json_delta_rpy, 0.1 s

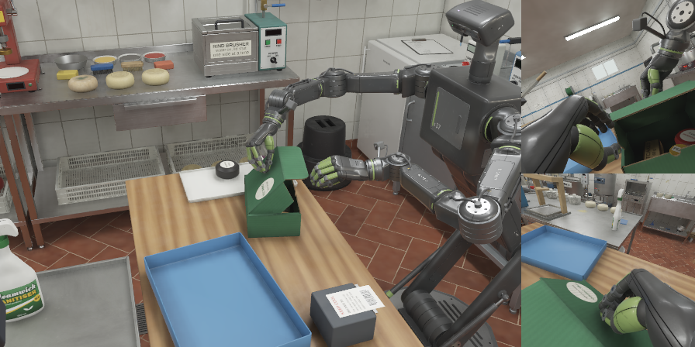R 647 -93 1024, -7 49 -87, 99 16 1, 0, tips 14 43 123, 21 51 126, 4 51 125, -12 51 122, -27 53 109. L 526 40 1037, 65 -33 -69, -72 2 -69, 26, tips 15 -26 124, 21 -67 125, 4 -67 125, -13 -68 121, -28 -70 109. Base. Camera 1040 1215 1786, -24 -83 -50, -96 28 1

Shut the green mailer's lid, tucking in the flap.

{"right": {"position": {"x": 0.0, "y": -0.4, "z": 0.0}}, "left": {"position": {"x": -3.3, "y": -13.3, "z": 3.1}, "rotation": {"roll": 1.4, "pitch": -3.5, "yaw": 0.4}, "grip": 0.26}}
